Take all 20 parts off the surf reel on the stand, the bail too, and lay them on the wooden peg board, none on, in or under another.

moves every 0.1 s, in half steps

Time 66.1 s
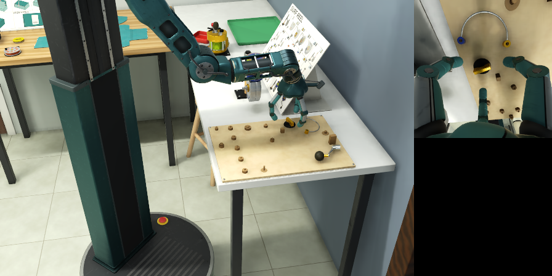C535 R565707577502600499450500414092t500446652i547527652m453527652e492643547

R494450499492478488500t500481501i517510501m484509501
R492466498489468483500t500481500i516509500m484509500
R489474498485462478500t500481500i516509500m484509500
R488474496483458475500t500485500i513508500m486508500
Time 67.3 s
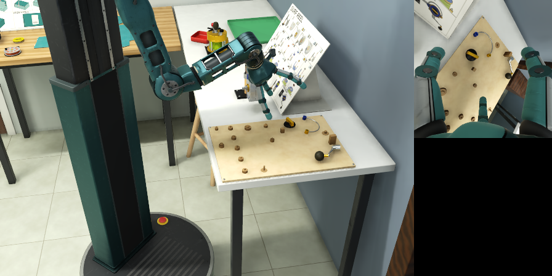C535 R554688574558581494529472408148t500416653i573542653m427542653e466654542

R462476504482454474500
R460476508480456475500
R457476512480456475500
R457476515481454476500
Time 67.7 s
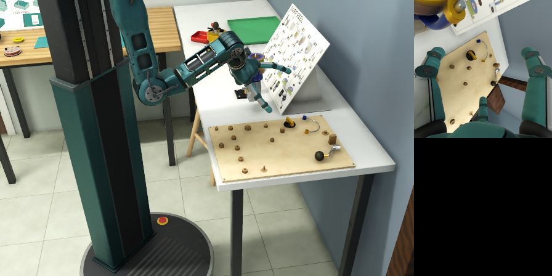C535 R545681577574567508552450431148t500416653i573542653m427542653e454656539

R457478519481454476500
R459480521481454476500
R459482525481454476500
R461482529481454476500
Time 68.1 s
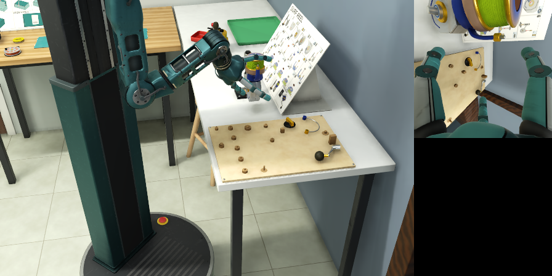C535 R536677582579555526561432459148t500416653i573542653m427542653e445656536

R467486530480456477500
R470488530481456479500
R474492532482458481500
R480494531482462481500
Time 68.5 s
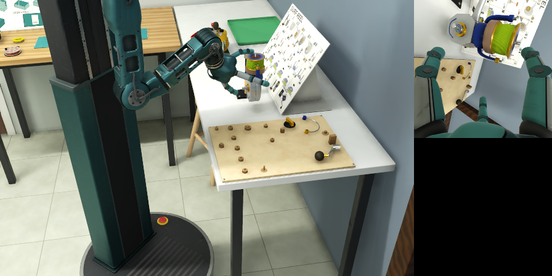C535 R529674589576548544557419489148t500416653i573542653m427542653e441656534

R484496530482466481500
R489496527483468482500
R492498524484472484500
R497500524485474486500
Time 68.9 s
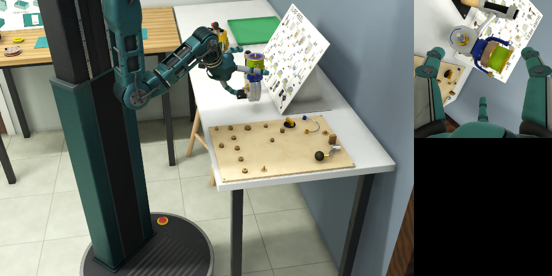C535 R527674595571545554548413510148t500416653i573542653m427542653e442656534

R502500521485476486500
R505500518487480487500
R509500520488484489500
R516498523490486490500
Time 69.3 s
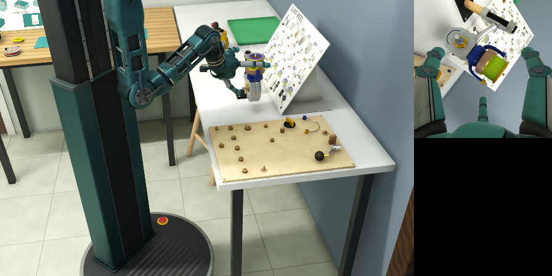C535 R528674600566544561535410527148t500416653i573542653m427542653e445656535

R520498525493490493500
R523500523
R520500518
R515500514500500500500
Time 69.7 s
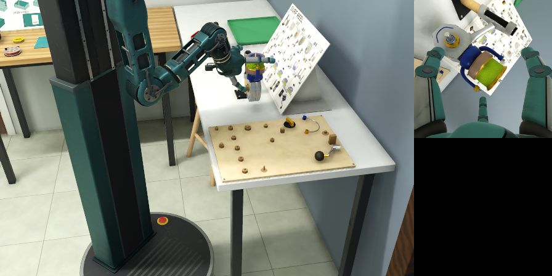C535 R533673605565544562532410530148t500416653i573542653m427542653e450656539

R508500509
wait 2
R500500500
hold
Ri498499500m501500499
Ri487493504m510494503
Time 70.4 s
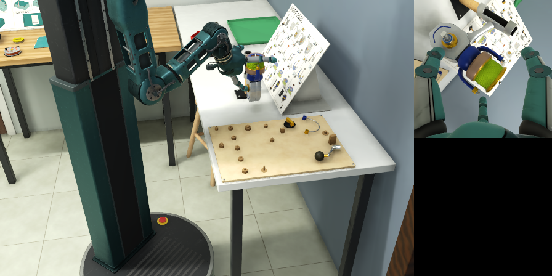C535 R534673606565544562532410530148t500416653i573542653m427542653e451656540

Ri480488506m520488506
Ri480488505m520488505
Ri479488503m521488504
Ri479488501m521488501
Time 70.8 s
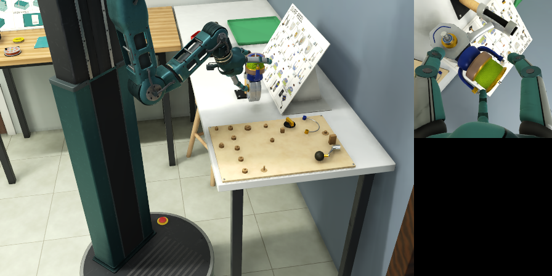C535 R534673606565544562532410530122t500416653i553531658m446531658e451656540

Ri480488499m520488499
Ri483490498m518489498
Ri485491497m514492497
Ri480489496m517490496
